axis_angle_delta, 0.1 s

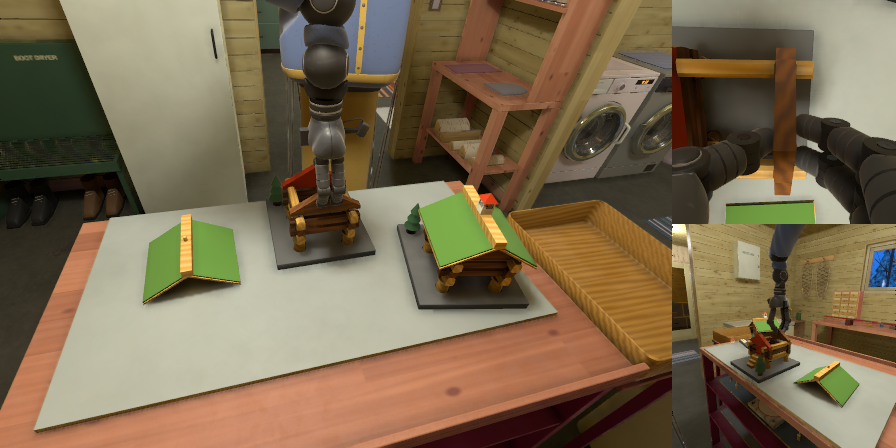R 692 -22 182, 0 3 -100, 97 24 1, 13, tips 0 -18 176, 15 17 178, -15 18 177. Base. Camera 1296 -7 617, -76 1 -65, -2 100 5

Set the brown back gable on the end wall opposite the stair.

position: 0.0 0.1 -0.6; rotation: -0.21 -0.34 -0.92 0.1; gripper: 0.0; thumb: 0.0 1.0 -0.4; index: 0.0 -0.8 -0.2; middle: 0.0 -0.7 -0.3
base: 0.0 0.0 0.0
